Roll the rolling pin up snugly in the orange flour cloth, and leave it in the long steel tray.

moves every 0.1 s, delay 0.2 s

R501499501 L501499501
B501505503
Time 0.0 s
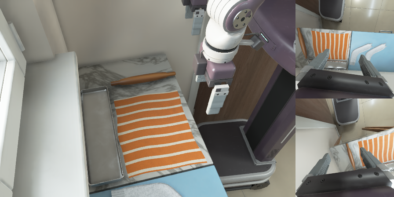C550 R540631449499600500512500401094e574515466 L536617354500600500511500401094e585514374

B504517509
B507533517
B510545524
B511552528
B511552527
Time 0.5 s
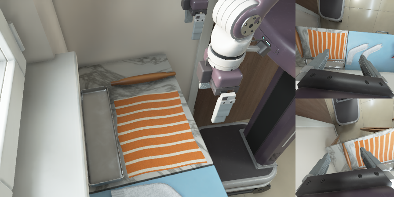C550 R539631439500600499515499401094e573515458 L538617344500600499514499401094e586514366

B509545523
B507531516
B503514508
hold
hold
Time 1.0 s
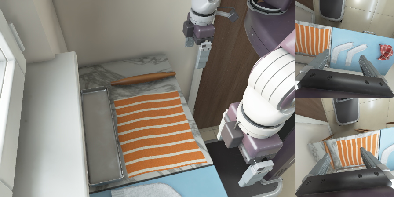C550 R538631406499600501523501403094e570515429 L545618311499600501522501402094e590513339

hold
hold
hold
hold
hold
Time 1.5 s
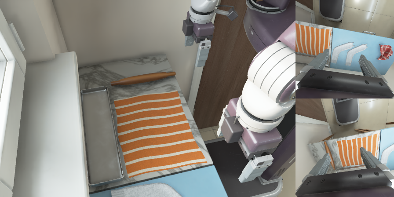C550 R537631408500600500523500403094e569515428 L545617313500600500522500402094e590514338

hold
hold
hold
R501501500 L501501500
R501504500e500505500 L501504500e500505500
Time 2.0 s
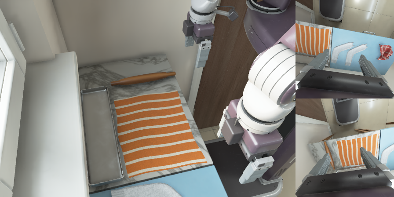C550 R537631408500600500523500403094e570515428 L545617313500600500522500402094e590514338

R501510501e501511500 L501510501e500512500
R501517501e501518500 L501517501e501518500
R501522501e499522499 L501522501e499522500
R501527501e497525498 L501527501e498524499
R501526501e497525498 L501526501e498524499
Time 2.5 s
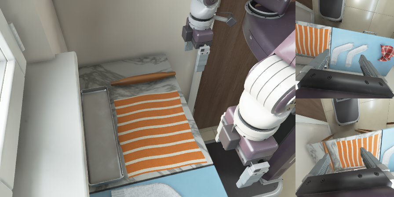C550 R537637408500600500523500403094e569519428 L545623313500600500522500402094e590518338

R501523501e499523499 L501522501e500522500
R501521501e501522500 L501520501e501521500
R501520501e501522500 L501519501e500521500
R501521501e500522500 L501521501e500522500
R501521500e500522500 L501521500e500522500
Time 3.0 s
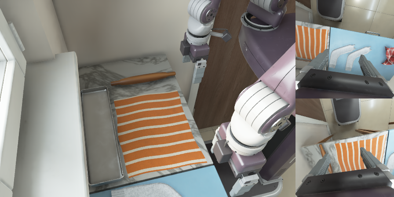C550 R537650408500600500523500403094e568532427 L545636313500600500522500402094e590530338

R501521500e500522500 L501521500e500522500
R501520500e501521500 L501520501e501522500
R501521501e500522500 L501521501e500522500
R501521501e500522500 L501521501e500522500
R501521501e500522500 L501520501e500522500
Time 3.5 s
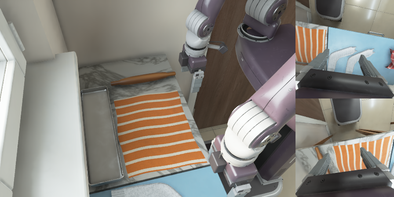C550 R537661408500600500523500403094e568543427 L545647313500600500522500402094e590541338

R501520501e501521500 L501519501e501521500
R501517501e503520502 L501516500e502520501
R500510501e504514502 L501510500e503516501
R501504501 L501504501
hold
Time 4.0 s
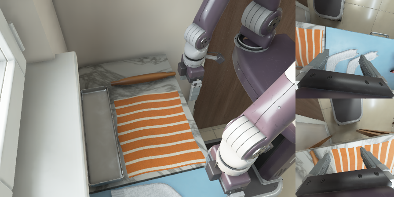C550 R537671408500600500523500403094e569554428 L545658312500600500522500402094e590552338

R501500500
hold
hold
R495498505
R488497510500500500492
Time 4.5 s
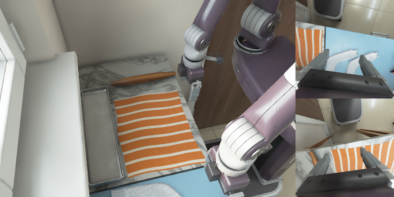C550 R537672408500600500523500403094e569556428 L545658313500600500522500402094e590554338

R477496518
R468495525500500500494
R461495530
R458496532500500500495
R458497533
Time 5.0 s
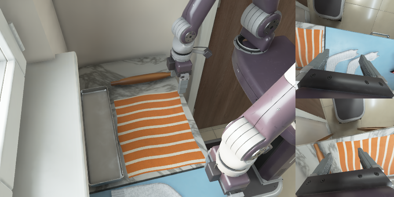C550 R526670416500600499523499403080e565557432 L545658313500600500522500402094e590554338

R458499533501500501497
R460504531501500501500
R464510528
R471514522
R480516516
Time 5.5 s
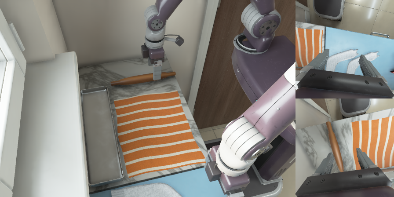C550 R504671431501600499523499403072e553562439 L545658313500600500522500402094e591554338

R487513510 L501500500
R492509507
hold
hold
R501499500
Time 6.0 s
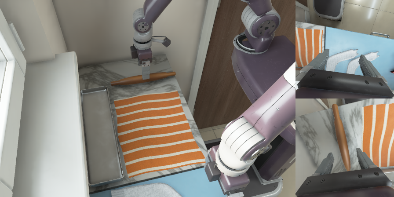C550 R496677438500600500523500403072e544570442 L545658313500600500522500402094e590554338

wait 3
R501499500
hold
hold
R501504500500500500497
R501510501500500500493
R501518501
R502523501
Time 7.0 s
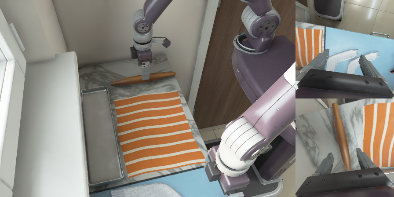C550 R496678438500600500523500403065e544570442 L545658313500600500522500402094e590555338

R502524501500499500500
R501520501500499500497
R501514501
R502508500
R501503500
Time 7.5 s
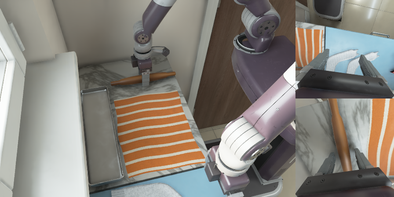C550 R496690438501600500524500403062e539577442 L545658313500600500522500402094e590555338

hold
hold
R501499500500500500460
hold
hold
hold
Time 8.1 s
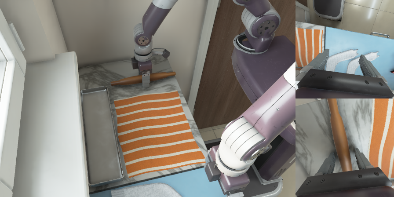C550 R496691438500600500524500403054e538578442 L545658313500600500522500402094e590555338

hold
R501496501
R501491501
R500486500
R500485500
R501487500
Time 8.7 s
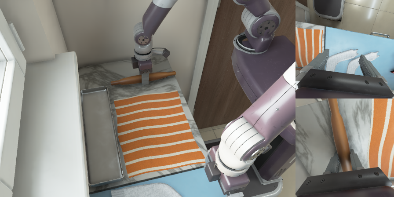C550 R496690438501600500524500403034e538577442 L545658313500600500522500402094e590555338

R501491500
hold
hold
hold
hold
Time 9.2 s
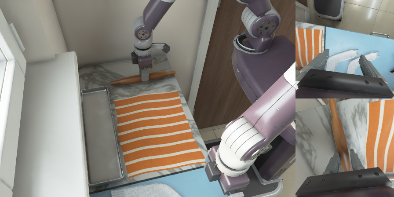C550 R496685438500600500524500403028e541574442 L545658313500600500522500402094e590555338

R501500500500500500537
hold
hold
hold
R501500501
